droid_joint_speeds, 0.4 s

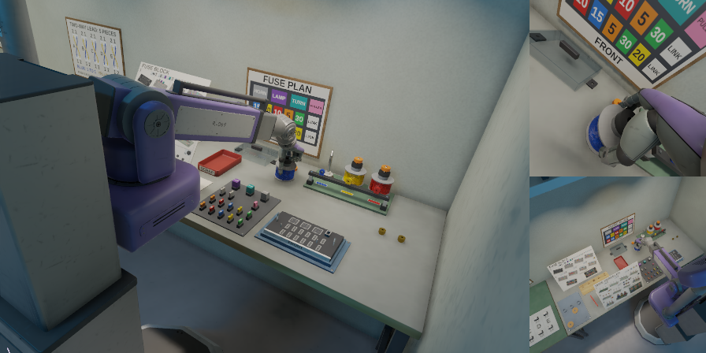R joints 11 73 59 12 -38 -20, 667 -83 53, 0 0 -100, 100 3 0, 67, tips 16 8 123, 24 93 122, 6 86 123, -8 29 64, -17 31 56. Torso joints 689. Base. Camera -396 -541 656, 77 40 -49, 50 -86 10

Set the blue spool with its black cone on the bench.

[0.00, -0.04, 0.005, 0.01, 0.04, -0.02, 0.44, 0.000, 0.000, 0.000, 0.000, 0.000, 0.000, 0.000, 0.000, 0.000, 0.000, 0.000, 0.000, 0.000, 0.000, 0.000, 0.000, 0.000, 0.000, 0.000]
